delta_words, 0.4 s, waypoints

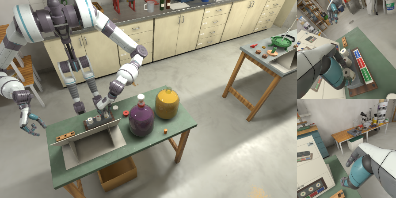R -698 1021 656, 63 75 -20, -30 0 -95, 24, tips 21 27 153, 22 89 155, 8 54 93. L -314 1083 850, 1 100 -2, 84 0 54, 15, tips 21 -33 153, 23 -81 155, 9 -56 79. Base. Camera 1185, 1 74 68, 100 -1 0

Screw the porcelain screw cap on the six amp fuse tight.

R right 0 tipaway 0 open 1t500499500i500500500m500500500 L left 1 away 1 tipaway 1 cw 47 close 15t501486497i502516496m500500500 B500500500
